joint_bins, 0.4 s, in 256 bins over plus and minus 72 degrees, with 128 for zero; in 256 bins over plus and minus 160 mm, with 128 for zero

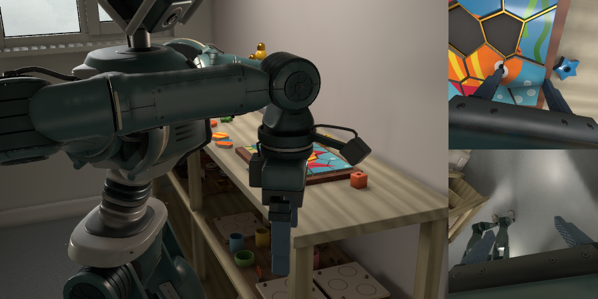R joints -9 109 20 113 -69 92 -151, 357 -394 260, 0 0 -100, 0 -100 0, 110. L joints 105 100 -118 76 -90 77 -1, 274 672 50, -1 0 -100, -37 93 1, 75. Torso joints 434. Base. Camera 411 -993 597, -20 92 -33, 98 20 -3

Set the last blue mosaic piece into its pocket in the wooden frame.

128 128 128 128 128 128 128 255 126 127 125 127 130 124 128 165 128 128 128 128
